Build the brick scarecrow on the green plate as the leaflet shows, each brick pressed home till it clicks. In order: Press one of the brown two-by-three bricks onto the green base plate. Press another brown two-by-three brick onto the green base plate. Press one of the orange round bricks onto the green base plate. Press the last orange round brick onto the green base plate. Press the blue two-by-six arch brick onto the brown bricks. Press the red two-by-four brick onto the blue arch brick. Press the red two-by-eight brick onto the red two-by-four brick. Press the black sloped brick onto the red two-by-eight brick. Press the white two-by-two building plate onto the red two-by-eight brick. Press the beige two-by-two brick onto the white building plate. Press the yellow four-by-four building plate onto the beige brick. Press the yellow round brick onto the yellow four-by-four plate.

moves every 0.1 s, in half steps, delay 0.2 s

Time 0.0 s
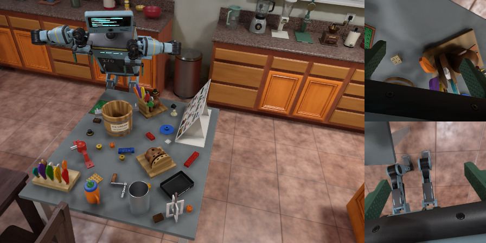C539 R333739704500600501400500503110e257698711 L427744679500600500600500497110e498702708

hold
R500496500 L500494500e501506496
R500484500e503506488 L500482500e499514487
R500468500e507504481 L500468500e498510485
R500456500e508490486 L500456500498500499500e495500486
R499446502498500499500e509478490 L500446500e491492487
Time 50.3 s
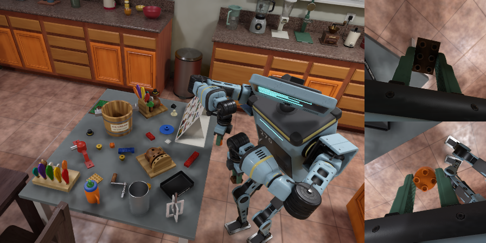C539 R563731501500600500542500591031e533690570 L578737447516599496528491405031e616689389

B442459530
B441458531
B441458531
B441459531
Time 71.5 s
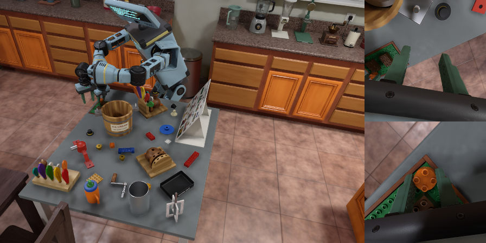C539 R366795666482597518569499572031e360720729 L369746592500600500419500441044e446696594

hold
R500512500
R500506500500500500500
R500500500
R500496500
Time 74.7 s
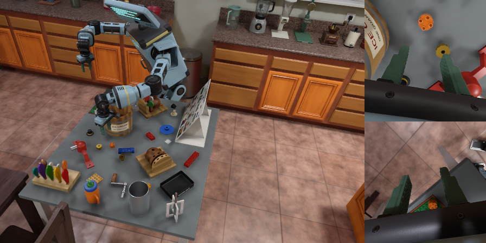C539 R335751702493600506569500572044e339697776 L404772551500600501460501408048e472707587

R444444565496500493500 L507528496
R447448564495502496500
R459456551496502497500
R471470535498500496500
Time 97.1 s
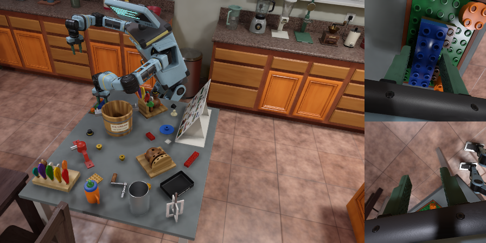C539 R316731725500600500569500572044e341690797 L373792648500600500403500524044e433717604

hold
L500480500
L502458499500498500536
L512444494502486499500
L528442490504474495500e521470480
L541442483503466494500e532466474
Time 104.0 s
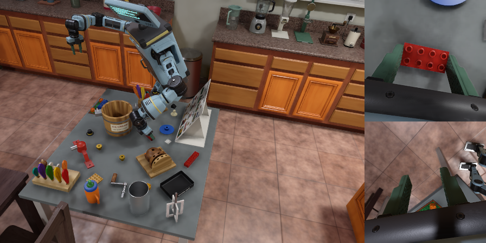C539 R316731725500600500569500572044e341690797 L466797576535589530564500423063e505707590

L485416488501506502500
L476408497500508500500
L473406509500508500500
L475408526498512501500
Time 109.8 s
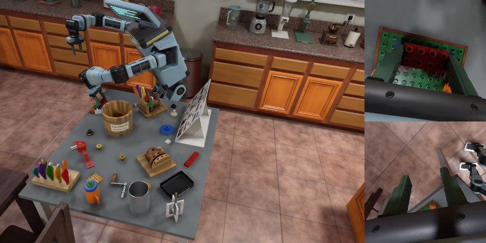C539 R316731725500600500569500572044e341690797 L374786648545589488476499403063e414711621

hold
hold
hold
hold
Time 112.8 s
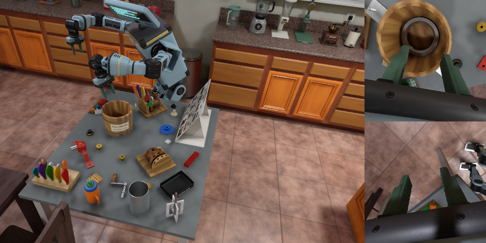C539 R316731725501600500569499572044e341690797 L406728584524597495430514430048e468681589

L530460441505514504500
L519470459502510504500
L511484478
hold
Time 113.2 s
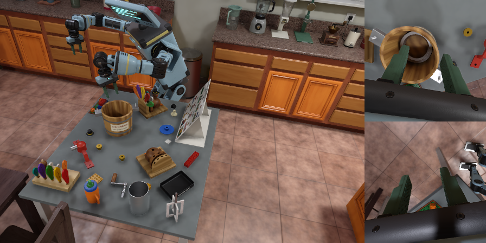C539 R316731725500600500569500572044e341690797 L413717569519598496421513440048e476680589

L500500500
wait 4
L497502499
hold
hold
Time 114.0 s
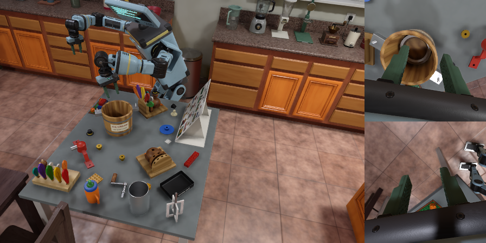C539 R316731725500600500569500572044e341690797 L414716567519598496420513441048e477679589

hold
B498500500
B494501499
B489502497
B482503496
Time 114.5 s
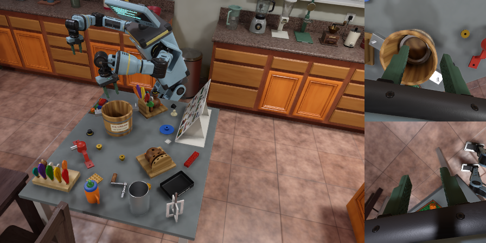C539 R316731725500600500569499572044e341690797 L414716567519598496420513441048e477679589

B476504494
L504498503 B470505493
B465506492
B460507491
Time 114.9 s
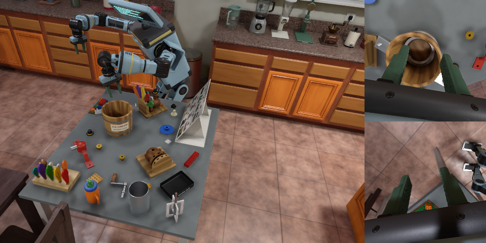C539 R323731729501600500570499571044e349690801 L419716570519598495420513442048e482679591

B455507489
B451508488
B446509488
B442510487
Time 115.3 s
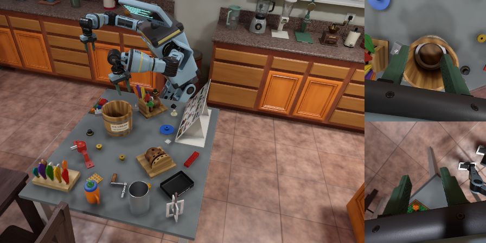C539 R339731739501600500572499569044e367690810 L431716577519598495418513444048e494679596

B439511486
B436511485
B434511484
B432512484
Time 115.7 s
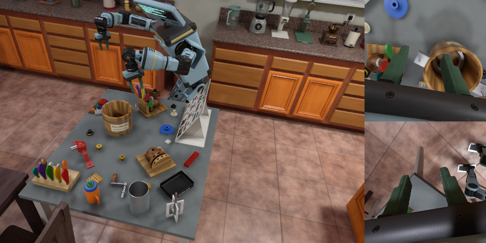C539 R364731751501600500575499566044e394690821 L449716586519598494416513447048e513679603

B430512484
B429512484
B428513483
B428513483
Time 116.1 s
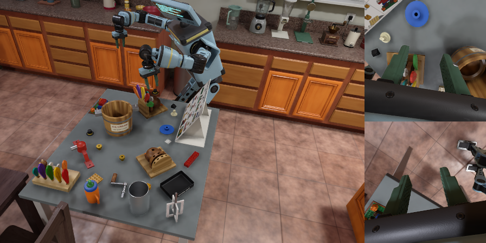C539 R394731766501600500578499563044e428690834 L471716597519598493413513452048e536679610

B429512484
B430512484
B432512484
B434512484
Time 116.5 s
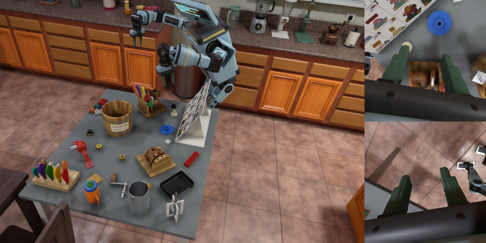C539 R426731779500600500581500559044e464690845 L495716606518598492411513456048e560679616

B436511485
B439510486
B443510487
B447509488
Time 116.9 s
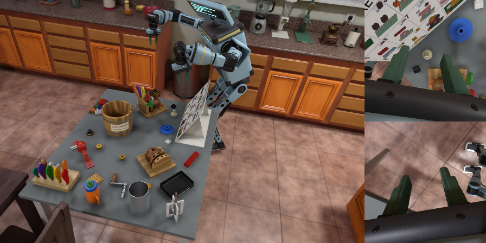C539 R457731789500600500584500555044e498690854 L517716614518598491409513460048e583679621

B451508488
B455508489
B460507491
B465506492
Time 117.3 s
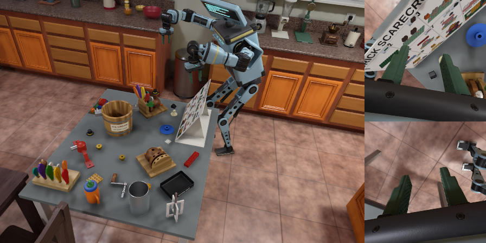C539 R482731797500600500586500551044e525690860 L535716619517598491408513464048e601679624

B471504493
B477504495
B483503496
B489502497
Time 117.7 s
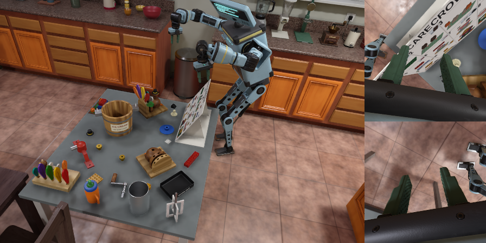C539 R499731802500600500587500549044e543690863 L548716622517598490407513466048e613679625

B494501499
hold
hold
hold
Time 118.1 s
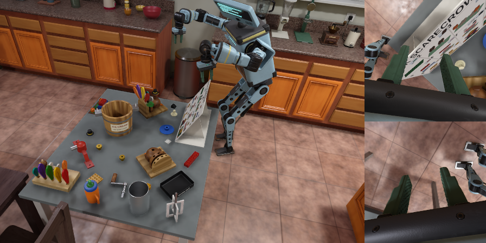C539 R505731803500600500587500548044e550690864 L552716623517598490406513467048e618679626

hold
hold
hold
B500502499
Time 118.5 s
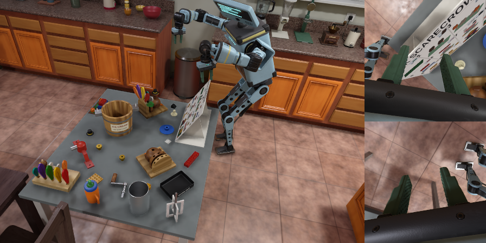C539 R505731803500600500587500548044e550690864 L552716623517598490406513467048e618679626

B499505498
B498508496
B496511494
B496514493
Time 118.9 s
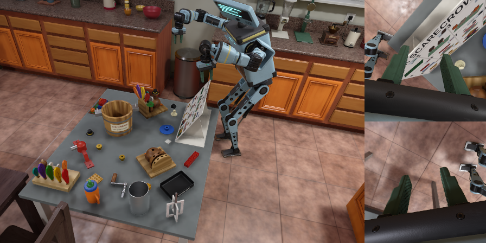C539 R505731803501600500588500548044e550690864 L552716623517598490406513467048e618679625

B495516492
B495519490
B494522488
B493524487
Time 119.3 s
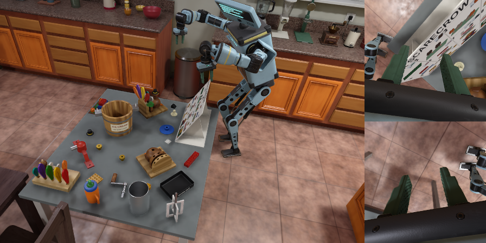C539 R509731800500600500589500546044e555690860 L552716619517598490406513469048e618679620

B492526487
B492528486
B492530484
B491532483
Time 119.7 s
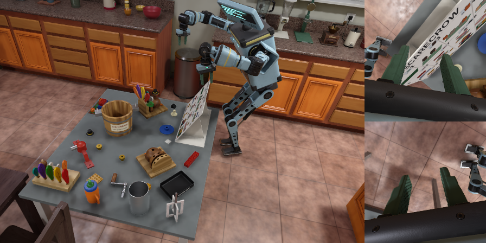C539 R515731796500600500590500543044e564690854 L551716614516598489405513473048e617679612

B490534482
B490536481
B490537481
B490538481
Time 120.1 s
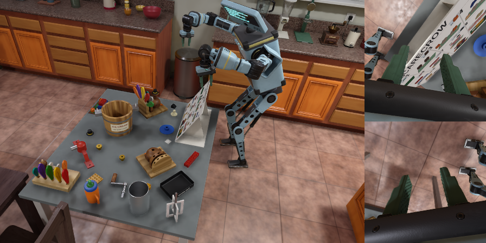C539 R523731790501600500592500538044e575690845 L549716606516598488403513478048e615679601

B489538480
B489539480
B489539480
B489539479
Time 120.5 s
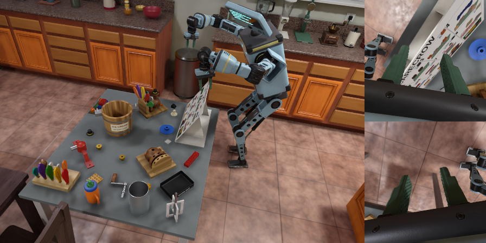C539 R532731781501600500594500533044e587690834 L547716596515598487402513484048e613679587

B489540479
B490540480
B490539480
B489537480
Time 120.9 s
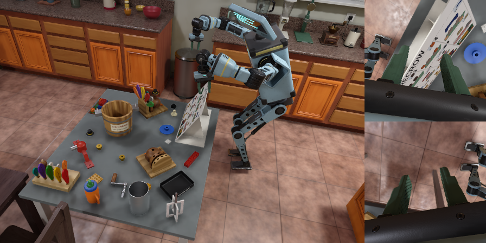C539 R541731773500600500596500527044e599690822 L545716587514598486401513490048e610679574

B489536481
B490535482
B491534482
B491533483
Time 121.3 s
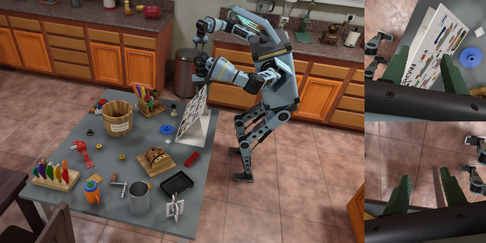C539 R549731763500600500598500521044e610690809 L542716578513598486401513496048e606679561

B491531484
B492529485
B493527486
B493524487
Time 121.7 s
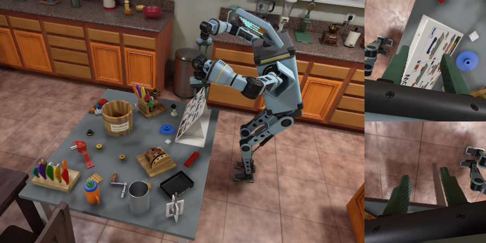C539 R556731755500600500599500516044e619690798 L538716570513598485401513501048e601679550

B494522489
B494519490
B495517491
B496514493
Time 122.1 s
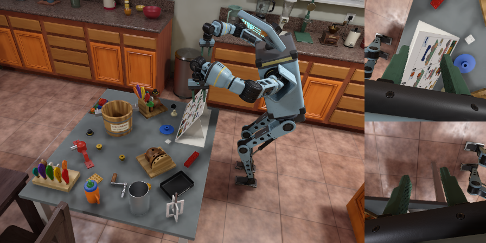C539 R560731749500600500599500512044e625690788 L536716564512598484401513505048e598679542

B497511495
B498508496
B499505497
hold
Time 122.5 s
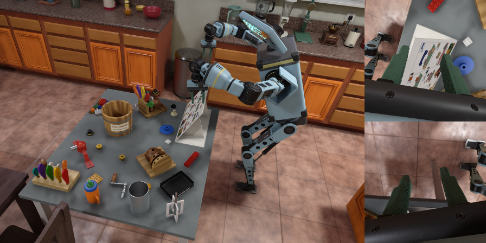C539 R563731744500600500600500510044e628690783 L534716561512598484401513507048e596679537

hold
L497516490502504501500
L495536474504508501500
L493560457506510500500
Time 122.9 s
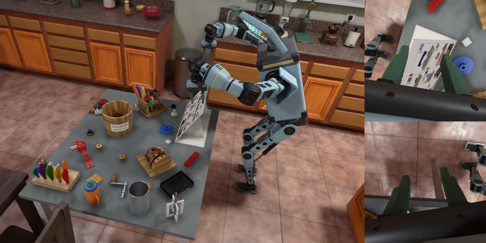C539 R563731744500600500600500509044e629690782 L534716561512598484401513508048e595679536

L489576446506514500500
L487584441507518503500
L487586439507518503500
L490588438507518503500e519528479
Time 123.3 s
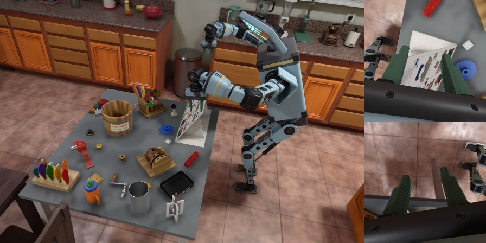C539 R563731744500600500600500509044e629690782 L532728552510599487402512516048e598685532

L488588437507518503500e517524485
L487586439507518505500e511526489
L487588439507518505500e505528493
L489588440507518505500e499526497
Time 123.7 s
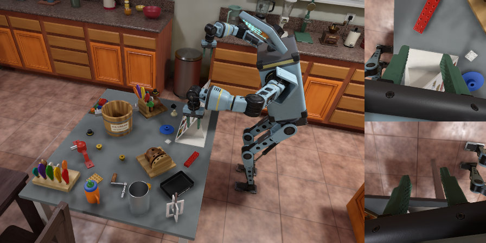C539 R563731744500600500600500509044e629690782 L530747539507599492405509530048e602692528

L490590443507518505500
L488588448507518505500
L490586455507516505500
L492570471505512504500
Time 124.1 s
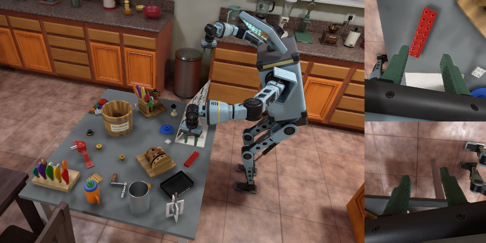C539 R563731744500600500600500509044e629690782 L527767526503600496410505544048e602698527

L497552486503508503500
L500526496
L500508500
hold
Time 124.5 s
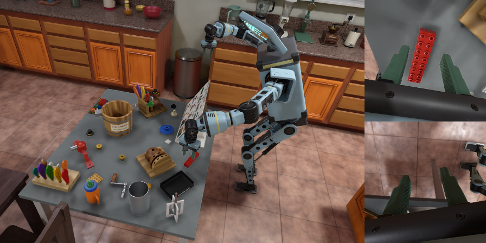C539 R563731744500600500600500509044e629690782 L526782519501600500415501552048e598705530

hold
L506506511500502500500
L516514526
L524526537499502502500
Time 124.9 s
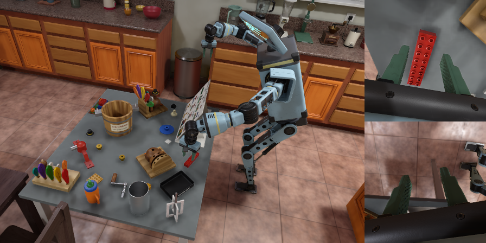C539 R563731744500600500600500509044e629690782 L526783519500600500415500552048e598705530

L528536543499504502500
L521546534e506502496
L512550520
L503542510
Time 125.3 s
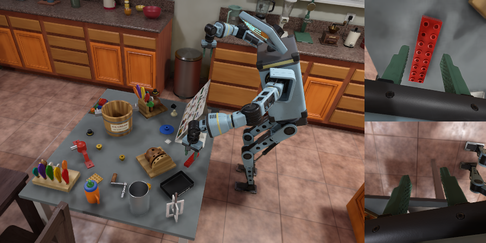C539 R563731744500600500600500509044e629690782 L530789526499600500416500554048e603705527

L501532503
L500516500
hold
L500500500
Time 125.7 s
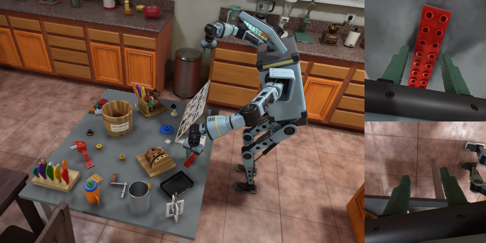C539 R563731744500600500600500509044e629690782 L532798529499600500416500555048e601707528

L500500500500500500460
L500500500500500500460
L500500500500500500460
hold
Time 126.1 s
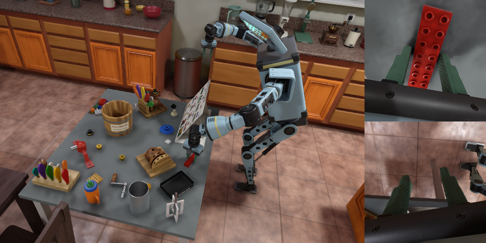C539 R563731744500600500600500509044e629690782 L532798529499600500416500555034e601708528

hold
hold
L500482500500502500500
L500460500500504500500
L500432500500508500500
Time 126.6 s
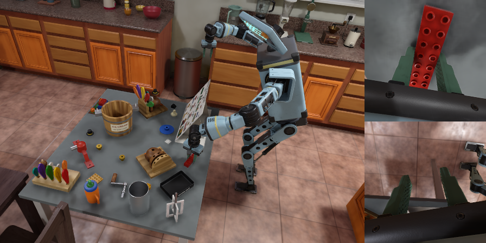C539 R563731744500600500600500509044e629690782 L532798529500600500416500555031e601708528

L502414501500514500500
L500402500500518500500
L501398498501520498500
L502398501501520498500e517472489
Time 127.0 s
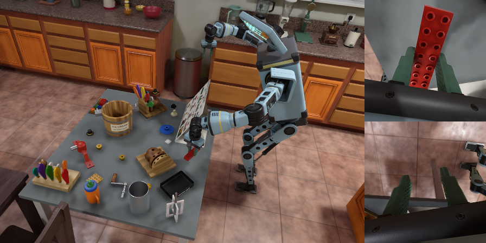C539 R563731744500600500600500509044e629690782 L532782529499600500421499561031e605704525

L500398500500518500500e514472492
L499398502500518500500e503476497
L495400507500520500500
L485404518500522500500
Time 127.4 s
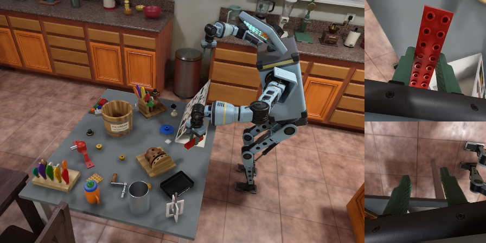C539 R563731744501600500600500509044e629690782 L532760529499600500431499572031e609698522

L476408529498524499500
L464420544499526497500
L452434556500526500500
L441454567500524500500
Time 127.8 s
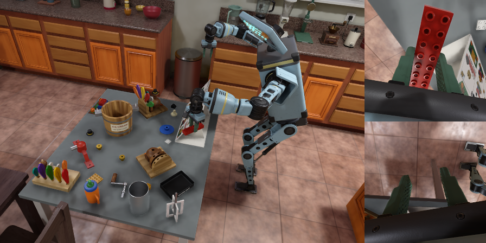C539 R563731744500600500600500509044e629690782 L528739533499600500444500583031e606693524

L437470572500524500500e436472565
L437486574500522500500e438478570
L441494569499518502500e443486568
L453502555500512500500e455496560
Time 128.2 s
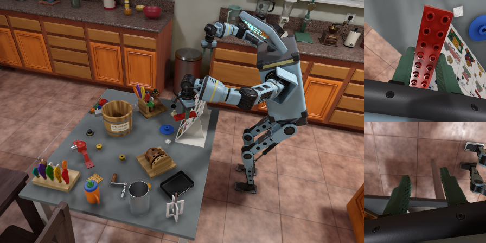C539 R563731744500600500600500509044e629690782 L515729548500600500461500592031e593687536

L468498539500508500500
L484502519
L495500507499502502500
L501500498
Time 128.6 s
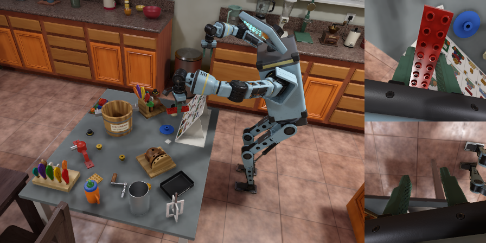C539 R563731744501600500600499509044e629690782 L506729559500600500469500595031e583685549

hold
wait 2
L498500499
hold
hold
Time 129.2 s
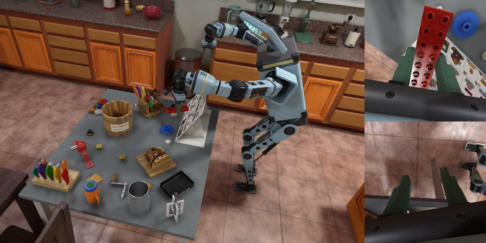C539 R563731744500600500600500509044e629690782 L506729559499600500470500595031e582685550

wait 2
B501498501
B502495503
L500498500 B502491504
B503488506
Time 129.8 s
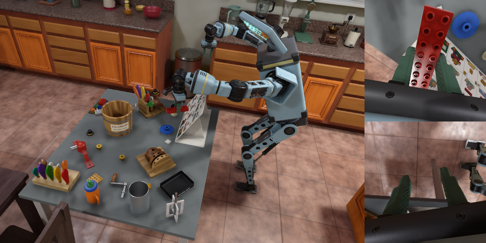C539 R563731744500600500600500509044e629690782 L506729559499600500469500595031e582685550

B504485507
B505483508
B506481509
B506478511
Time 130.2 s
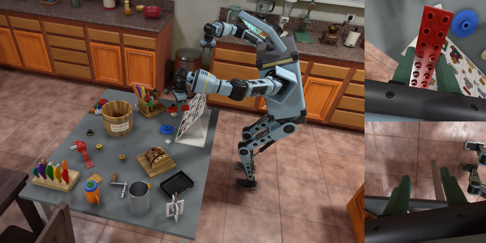C539 R561731747500600500599500511044e626690786 L507729561499600500468500595031e584685554

B507476513
B508474514
B508471514
B509469515
